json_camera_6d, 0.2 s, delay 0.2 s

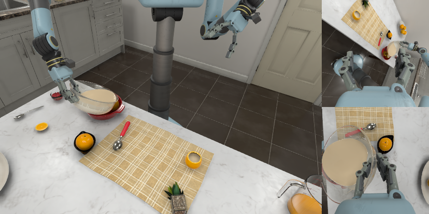R -347 -30 798, 37 88 29, -50 45 -74, 7. L 221 -231 764, -58 81 8, -75 -49 -45, 104. Camera 1454, 7 -76 -65
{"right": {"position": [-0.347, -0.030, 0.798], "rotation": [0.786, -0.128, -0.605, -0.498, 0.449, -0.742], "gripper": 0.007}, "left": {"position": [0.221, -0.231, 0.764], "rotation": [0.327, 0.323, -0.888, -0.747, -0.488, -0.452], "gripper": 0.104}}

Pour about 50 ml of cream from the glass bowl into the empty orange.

{"right": {"position": [-0.346, -0.034, 0.797], "rotation": [0.778, -0.120, -0.617, -0.501, 0.475, -0.723], "gripper": 0.000}, "left": {"position": [0.222, -0.231, 0.764], "rotation": [0.327, 0.322, -0.888, -0.746, -0.489, -0.452], "gripper": 0.104}}
